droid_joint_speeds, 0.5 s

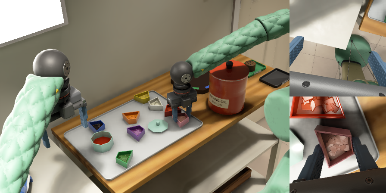R joints 122 44 -124 119 -75 71 -95, 664 -177 33, -1 -1 -100, -32 -95 1, 48. L joints 118 66 -85 116 -65 112 -124, 584 365 319, 0 0 -100, 0 -100 0, 110. Torso joints 497. Camera -181 707 982, 64 -52 -57, -66 -75 -5

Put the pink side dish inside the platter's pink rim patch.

[0.07, 0.02, 0.05, -0.02, 0.09, 0.09, -0.01, 0.62, 0.00, 0.00, 0.00, 0.00, 0.00, 0.00, 0.00, 0.00, -0.001]
